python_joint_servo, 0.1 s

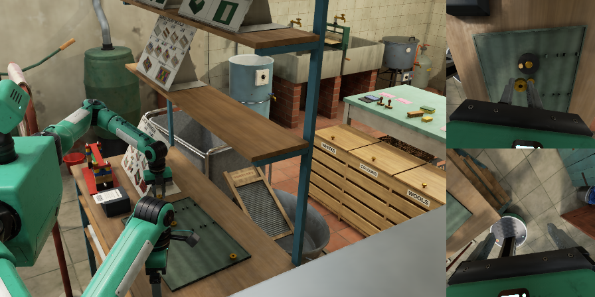R joints 73 53 -53 116 -90 115 -120, 506 -279 1186, 0 0 -100, 0 -100 0, 110. L joints 87 82 -102 122 82 -77 146, 435 420 1001, 0 -1 -100, 96 26 0, 25. Torso joints 744. Base. Camera 621 -1097 1957, 5 90 -44, 100 -5 0
right.servo_j([1.266, 0.923, -0.926, 2.025, -1.566, 2.006, -2.097])
right.gripper.move(0.110)
left.servo_j([1.516, 1.425, -1.783, 2.125, 1.426, -1.344, 2.554])
left.gripper.move(0.025)
torso.move(0.744)
base.move(0.000, 0.000, 0.000)

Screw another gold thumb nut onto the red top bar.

right.servo_j([1.266, 0.922, -0.926, 2.025, -1.567, 2.007, -2.098])
left.servo_j([1.515, 1.565, -1.758, 2.149, 1.441, -1.371, 2.595])
left.gripper.move(0.000)
